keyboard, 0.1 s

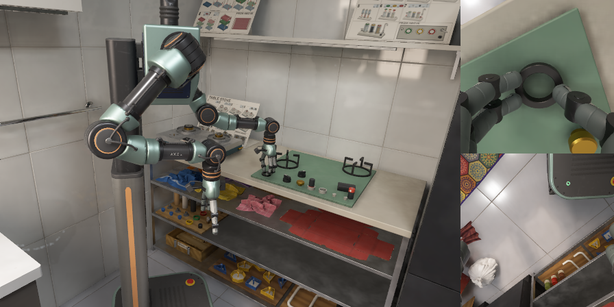R -39 579 947, 0 100 0, -26 0 97, 126, tips 0 -75 146, 12 74 147, -12 74 147. L 214 630 1498, 1 100 0, -46 0 89, 28, tips 0 23 145, 12 -22 146, -12 -22 146. Base. Camera 1446, 2 34 94, 100 -5 0

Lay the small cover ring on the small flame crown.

L> r2 x15
